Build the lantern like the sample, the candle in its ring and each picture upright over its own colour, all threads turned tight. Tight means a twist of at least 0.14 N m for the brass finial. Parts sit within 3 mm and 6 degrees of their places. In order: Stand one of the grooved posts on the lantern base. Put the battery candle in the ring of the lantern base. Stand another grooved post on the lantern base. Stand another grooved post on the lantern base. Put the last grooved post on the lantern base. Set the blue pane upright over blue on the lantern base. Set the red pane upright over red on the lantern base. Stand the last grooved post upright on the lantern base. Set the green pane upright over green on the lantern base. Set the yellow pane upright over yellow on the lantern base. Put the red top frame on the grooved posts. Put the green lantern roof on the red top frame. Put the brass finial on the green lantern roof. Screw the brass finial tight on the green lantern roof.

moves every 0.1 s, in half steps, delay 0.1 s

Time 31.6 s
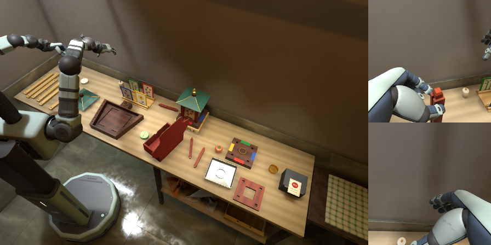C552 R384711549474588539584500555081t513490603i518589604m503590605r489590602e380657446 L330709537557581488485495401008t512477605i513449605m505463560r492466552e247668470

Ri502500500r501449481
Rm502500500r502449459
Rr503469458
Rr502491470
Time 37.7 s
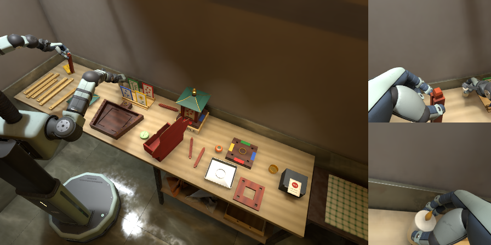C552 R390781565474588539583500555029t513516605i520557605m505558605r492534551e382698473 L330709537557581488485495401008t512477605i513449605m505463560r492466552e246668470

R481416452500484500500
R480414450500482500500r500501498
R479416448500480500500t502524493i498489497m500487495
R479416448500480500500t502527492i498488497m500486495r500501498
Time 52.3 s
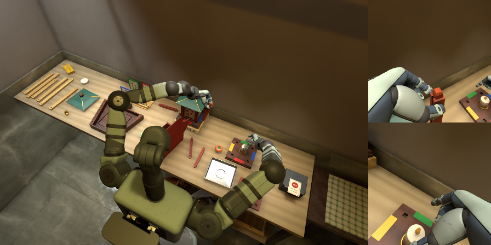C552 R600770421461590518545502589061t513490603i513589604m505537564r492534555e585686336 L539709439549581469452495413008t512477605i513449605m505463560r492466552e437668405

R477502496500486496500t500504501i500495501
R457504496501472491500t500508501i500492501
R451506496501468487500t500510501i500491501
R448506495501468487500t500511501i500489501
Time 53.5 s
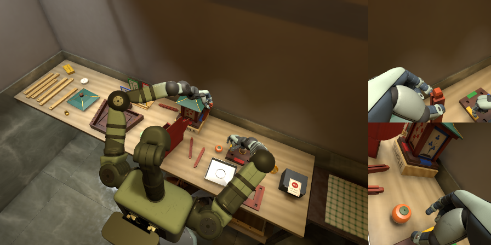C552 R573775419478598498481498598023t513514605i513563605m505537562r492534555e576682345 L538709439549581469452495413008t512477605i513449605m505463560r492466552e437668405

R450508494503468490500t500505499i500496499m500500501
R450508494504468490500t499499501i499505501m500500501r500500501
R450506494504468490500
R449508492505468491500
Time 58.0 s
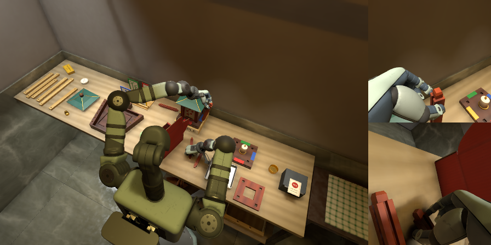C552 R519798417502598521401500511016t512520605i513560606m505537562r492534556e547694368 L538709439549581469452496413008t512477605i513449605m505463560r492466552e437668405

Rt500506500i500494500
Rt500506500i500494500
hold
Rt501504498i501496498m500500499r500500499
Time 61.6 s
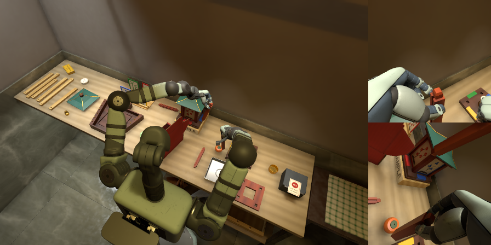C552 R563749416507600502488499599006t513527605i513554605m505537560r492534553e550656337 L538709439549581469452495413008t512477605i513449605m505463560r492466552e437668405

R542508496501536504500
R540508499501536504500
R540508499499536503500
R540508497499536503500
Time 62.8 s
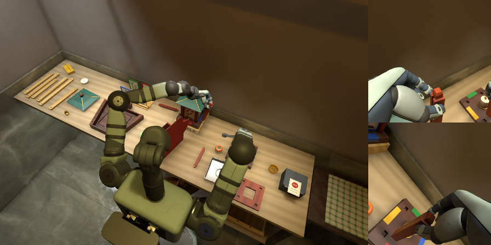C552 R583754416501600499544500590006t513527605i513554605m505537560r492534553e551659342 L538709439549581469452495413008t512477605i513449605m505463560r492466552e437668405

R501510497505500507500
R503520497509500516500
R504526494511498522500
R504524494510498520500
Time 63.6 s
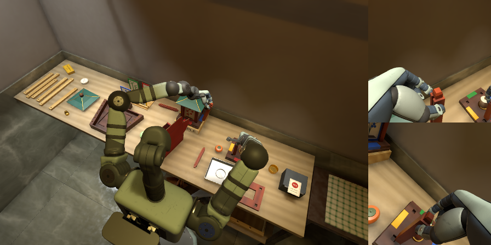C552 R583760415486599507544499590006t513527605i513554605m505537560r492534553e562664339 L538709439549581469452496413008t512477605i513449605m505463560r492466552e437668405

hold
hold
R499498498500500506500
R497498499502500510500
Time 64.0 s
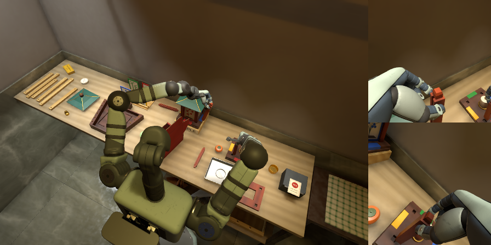C552 R583760415486599507544500590006t513527605i513554605m505537560r492534553e562664339 L538709439549581469452496413008t512477605i513449605m505463560r492466552e437668405

hold
R499500498501500502500
hold
hold
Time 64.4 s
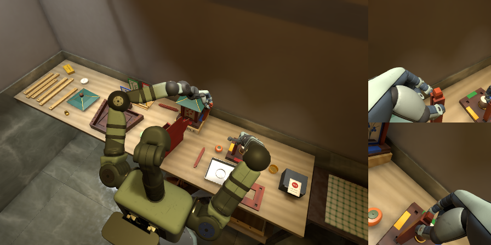C552 R583760415481598508544501590006t513527605i513554605m505537560r492534553e564664339 L539709439549581469452495413008t512477605i513449605m505463560r492466552e437668405

hold
hold
R497498499
hold
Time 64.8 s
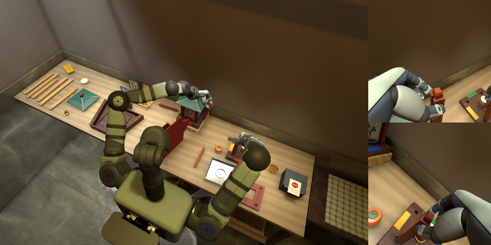C552 R583760415482598508544501590006t513527605i513554605m505537560r492534553e564665339 L539709439549581469452495413008t512477605i513449605m505463560r492466552e437668405

hold
hold
R496502500
R496506500498502501500
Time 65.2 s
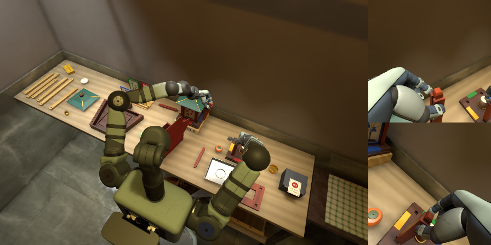C552 R583760416482598508544501590006t513527605i513554605m505537560r492534553e564665339 L538709439549581469452496413008t512477605i513449605m505463560r492466552e437668405

R497510499
R497514499
R499512498
R501506497
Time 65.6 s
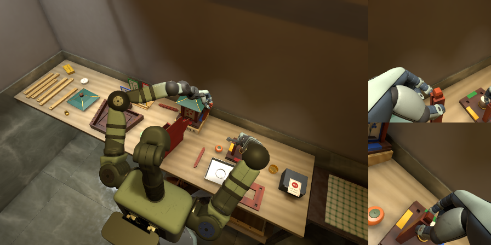C552 R582763416481598507544502590006t513527605i513554605m505537560r492534553e564666340 L538709439549581469452495413008t512477605i513449605m505463560r492466552e437668405

R500502496
hold
hold
R497498499
hold
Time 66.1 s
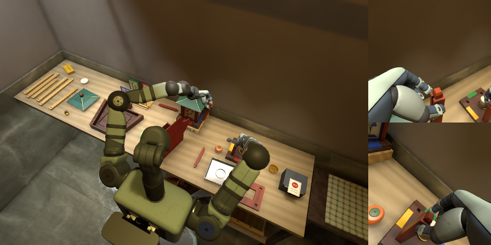C552 R583763415481598507544502590006t513527605i513554605m505537560r492534553e565666341 L538709439549581469452496413008t512477605i513449605m505463560r492466552e437668405

R499504498
R501508497t499503499i500497500
Rt500501500i500499500
Rt500499500i500501500
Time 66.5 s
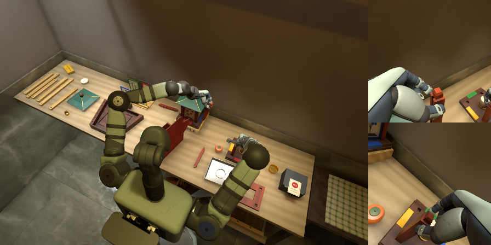C552 R583765415481598507544502590006t512527605i513554606m505537560r492534553e565667341 L538709439549581469452496413008t512477605i513449605m505463560r492466552e437668405

hold
Rt500499500i500501500
Rt500499500i500501500
Rt500497500i500503500
Rt501492500i500507500m500500501r500500501
Ri500507500m500500502r500500502
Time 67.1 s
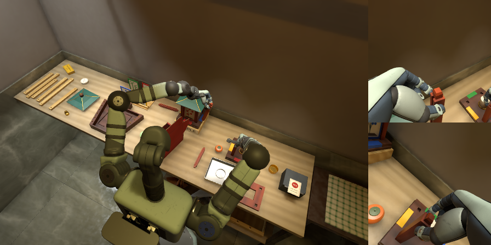C552 R583765415481598507544502590010t512524605i513556605m505537560r492534553e565667341 L538709439549581469452495413008t512477605i513449605m505463560r492466552e437668405

Rt500494500i500504500
hold
Rm500500501r500500501
hold
R497490499
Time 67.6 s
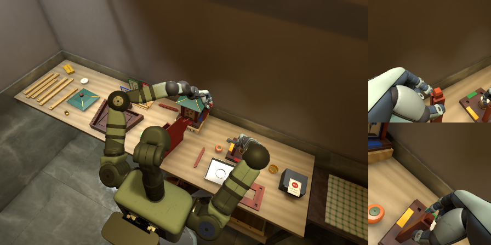C552 R583765415481598507544502590020t513517605i513562605m505537562r492534555e565667341 L538709439549581469452495413008t512477605i513449605m505463560r492466552e437668405

R497480499
R497466497
R496454495502498499500
R489450494501492497500
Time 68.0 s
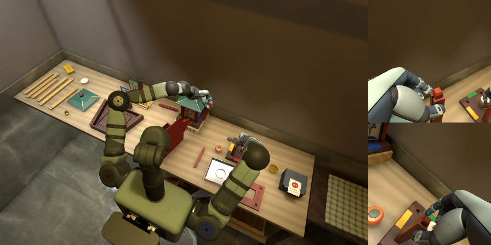C552 R583759415481598508544501590020t512517605i513562605m505537562r492534555e563663338 L539709439549581469452495413008t512477605i513449605m505463560r492466552e437668405

R480454493502486495500
R472464490502478495500
R467472487501474493500
R462476487503472492500
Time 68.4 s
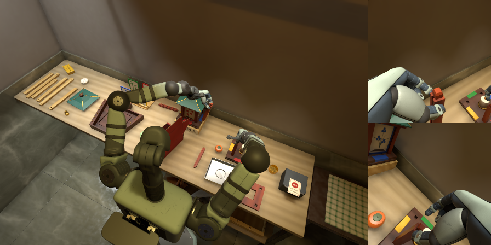C552 R579751414483598507535499594020t512517605i513562605m505537562r492534555e561659334 L538709439549581469452496413008t512477605i513449605m505463560r492466552e437668405

R462476487503470492500
R462476487503470492500
R462476487503472492500
R462478485503472492500
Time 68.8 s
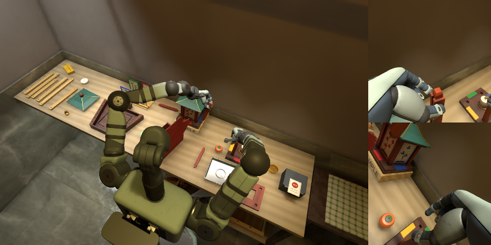C552 R571746412488599506513495599020t512517605i513562605m505537562r492534555e559656330 L538709439549581469452495413008t512477605i513449605m505463560r492466552e437668405

R462480487503472492500
R465486488503472492500
R467490487501474493500
R467496487501474493500
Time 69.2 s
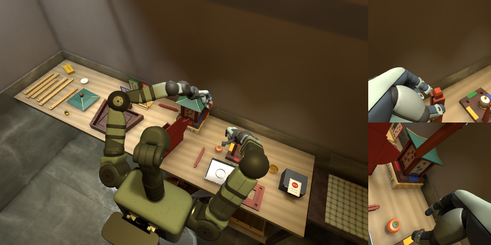C552 R563742409493600507491493599020t512517605i513562605m505537562r492534555e556653327 L538709439549581469452496413008t512477605i513449605m505463560r492466552e437668405

R467500487503474492500
R464506486503472492500
R459514484503470492500
R457528485503468492500
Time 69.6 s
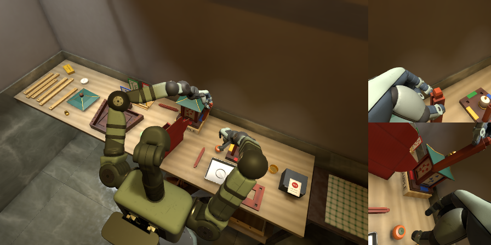C552 R556742407497600507470492595020t512517605i513562605m505537562r492534555e555652326 L538709439549581469452495413008t512477605i513449605m505463560r492466552e437668405

R457540485503468492500
R460550486503468492500
R462558485503470492500
R462562485503472492500
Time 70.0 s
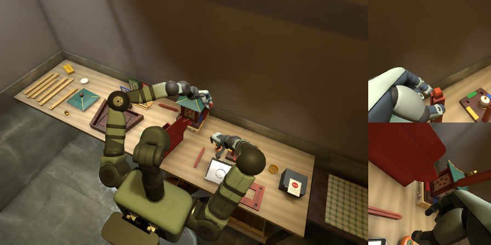C552 R546753404502599510444493583020t512517605i513562605m505537562r492534555e555656333 L538709439549581469452495413008t512477605i513449605m505463560r492466552e437668405

R462564485503472490500
R462562485503470492500
R462562485503470492500
R464562486503472492500
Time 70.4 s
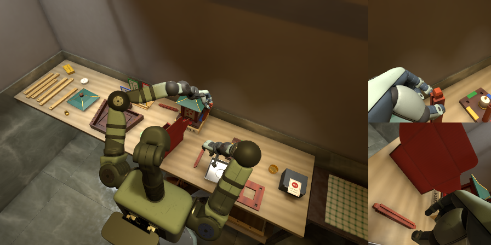C552 R539765401505599513429495570020t512517605i513562605m505537562r492534555e556661341 L538709439549581469452496413008t512477605i513449605m505463560r492466552e437668405

R464562486503472492500
R466558486503474492500
R470550489503478492500
R477534492502484495500
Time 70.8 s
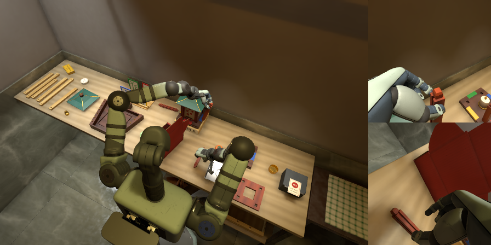C552 R530780398509598517414499551020t512517605i513562605m505537562r492534555e554671353 L538709439549581469452495413008t512477605i513449605m505463560r492466552e437668405

R486520493501490497500
R494510496
R499502498500498500500
R501498497
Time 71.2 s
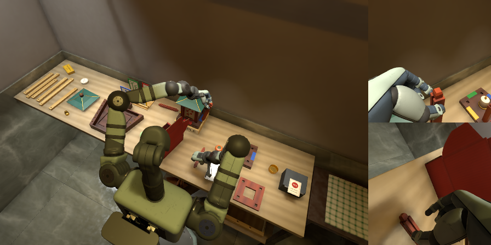C552 R528785398509598518411500545020t512517605i513562605m505537562r492534555e553674355 L538709439549581469452496413008t512477605i513449605m505463560r492466552e437668405

hold
hold
hold
hold
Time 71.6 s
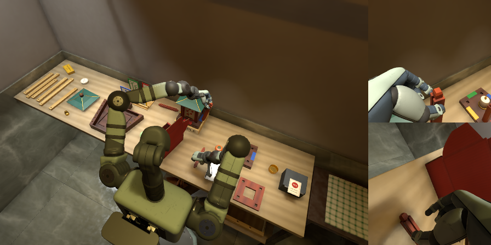C552 R528785398509598518411500545020t512517605i513562605m505537562r492534555e553674355 L538709439549581469452496413008t512477605i513449605m505463560r492466552e437668405

R501498497
hold
hold
hold
R498506501
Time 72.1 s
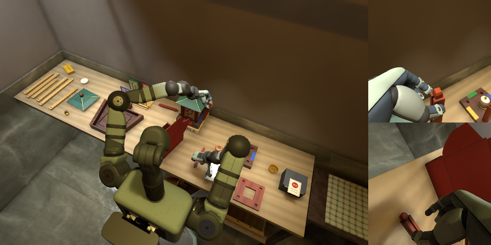C552 R528785398509598518411500545020t512517605i513562605m505537562r492534555e553673355 L538709439549581469452495413008t512477605i513449605m505463560r492466552e437668405

R498514505
R496526510
R494536513
R494538511
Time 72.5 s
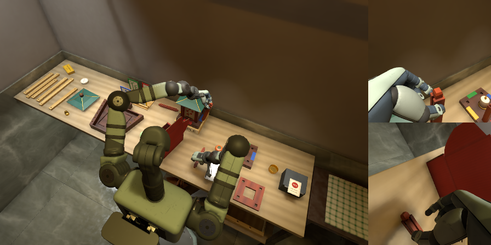C552 R528788399509598518411500545020t512517605i513562605m505537562r492534555e554677357 L538709439549581469452496413008t512477605i513449605m505463560r492466552e437668405

R496534506502502499500
R498530501
R499526498
R499516498
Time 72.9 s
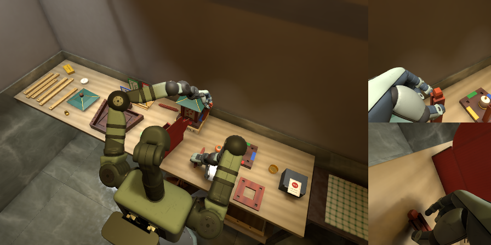C552 R527797401510598519411500546020t512517605i513562605m505537562r492534555e554685362 L538709439549581469452495413008t512477605i513449605m505463560r492466552e437668405

hold
hold
R499498498t500504500i500498500
Rt500507500i500495500
Ri500495500
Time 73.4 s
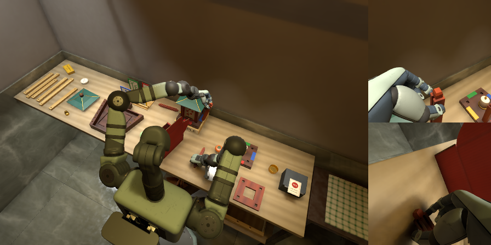C552 R527798401510598519411500546019t512517605i513561605m505537562r492534555e554686362 L538709439549581469452496413008t512477605i513449605m505463560r492466552e437668405

Rt500506500i500494500
Rt500505500i500494500
Rt500506500i500494500
Rt500506500i500494500
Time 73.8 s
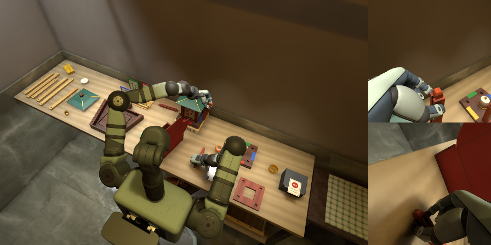C552 R527798401510598519411500546009t513525605i513555606m505537562r492534555e554686362 L538709439549581469452495413008t512477605i513449605m505463560r492466552e437668405

Rt500504499i500496499
R499498498m500500499r500500499
R499488498m500500498r500500498
R499474498
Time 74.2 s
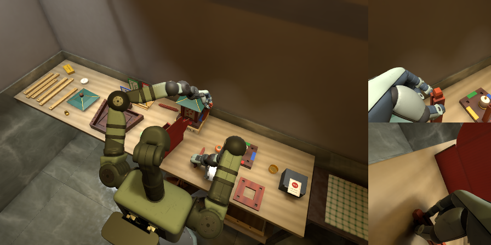C552 R527798401510598519411500546006t512526605i513553606m505537562r492534555e554686362 L538709439549581469452495413008t512477605i513449605m505463560r492466552e437668405

R499454498m500500498r500500498
R501438497
R500428496
R499424496
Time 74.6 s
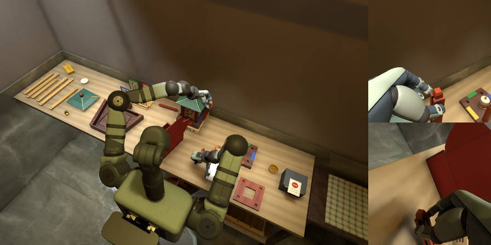C552 R527787401510598519411500546007t512526605i513553606m505537560r492534553e553678358 L538709439549581469452495413008t512477605i513449605m505463560r492466552e437668405

R499424498
R499424498
R500424500
R505428502498502501500
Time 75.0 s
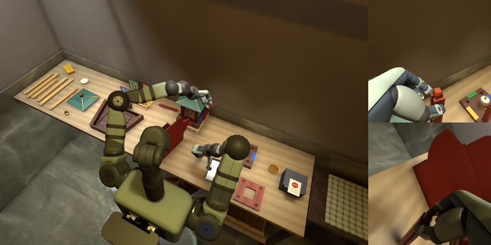C552 R527768401510598519411500546007t512526605i513553606m505537560r492534553e549662346 L538709439549581468452495413008t512477605i513449605m505463560r492466552e437668405

R521442509499512503500
R535458516499524503500
R546468523500530504500
R552474528500534504500
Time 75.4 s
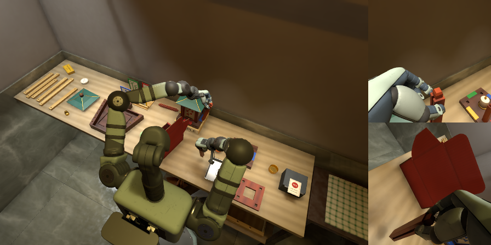C552 R532758404510598517418499557007t512526605i513553606m505537560r492534553e549658341 L538709439549581469452496413008t512477605i513449605m505463560r492466552e437668405

R553476530498536505500
R552476528498536505500
R552476527500536504500
R552476528500536504500
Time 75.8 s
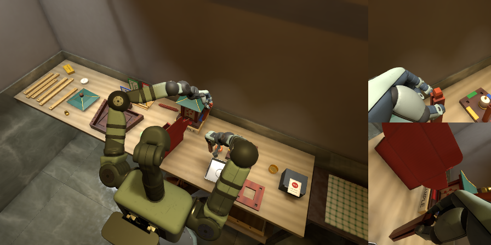C552 R545753411510599512436497577007t512526605i513553606m505537560r492534553e552657338 L538709439549581469452495413008t512477605i513449605m505463560r492466552e437668405

R555478530500538504500
R554484528499538503500
R552488528499536503500
R552490528498536505500
